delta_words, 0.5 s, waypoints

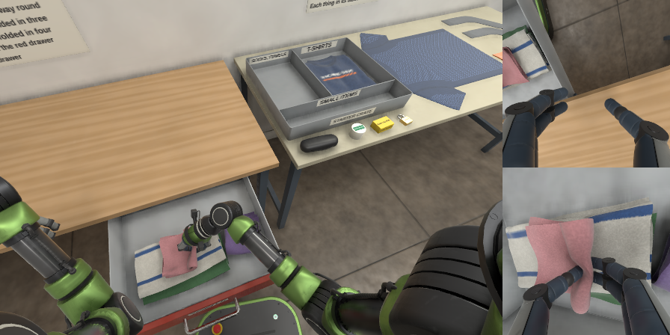R -196 825 244, -29 96 -5, 89 29 35, 5, tips 0 -11 143, 12 11 145, -12 10 144. L -561 613 225, -3 100 8, -100 -3 7, 53, tips 0 36 145, 12 -34 146, -12 -34 147. Base. Head -10 55. Camera 1552, 0 82 57, 100 0 0

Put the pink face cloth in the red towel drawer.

R right 4 down 1 away 2 tipright 2 close 5t500513494i500490496m500491497 L right 0 open 1t500501500i500499500m500500500 B500500500 E500501
